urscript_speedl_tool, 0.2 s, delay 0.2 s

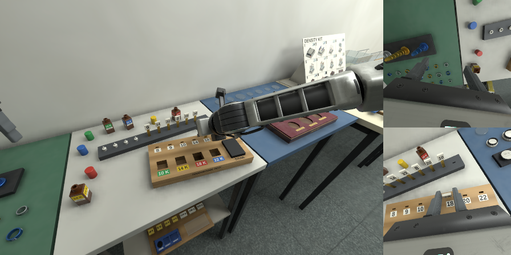R 51 345 418, -20 71 68, 96 0 29, 27. L -452 237 260, 0 100 0, 100 0 4, 85. Base. Camera 1240, 0 63 78, 100 0 0

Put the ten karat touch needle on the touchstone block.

speedl(in_tool([0.128, -0.001, -0.027, 0.08, 0.01, -0.08]), a=5) # right
rq_move(192) # right
speedl(in_tool([0.000, 0.000, 0.000, 0.00, 0.00, 0.00]), a=5) # left
rq_move(58) # left
set_base([0.000, 0.000, 0.00])
